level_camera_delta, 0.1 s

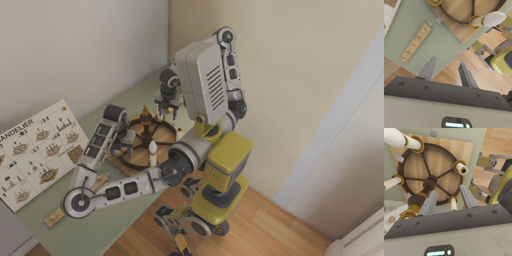R -37 901 893, -1 100 0, 95 0 -30, 56. L -199 866 637, -1 100 0, 99 0 -11, 56. Base. Camera 1147, 6 74 67, 100 -8 0

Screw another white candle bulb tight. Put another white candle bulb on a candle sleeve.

R515500553501500500500 L524486512501461500500 B500500500
